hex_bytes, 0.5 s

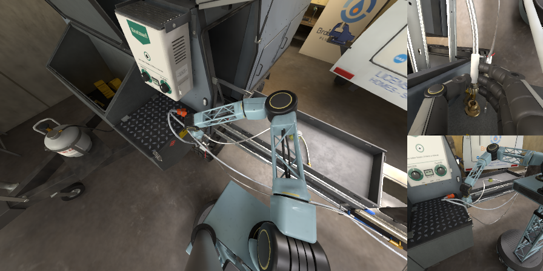R -2 909 549, 26 93 26, -56 36 -75, 10, tips 0 -19 175, 30 14 178, 0 14 178, -30 17 178. Base. Camera 1851, 0 86 51, 100 0 0

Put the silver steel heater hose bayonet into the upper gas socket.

71B8007FC8D88027FEFFF800800800800800800800800800800800800800800800
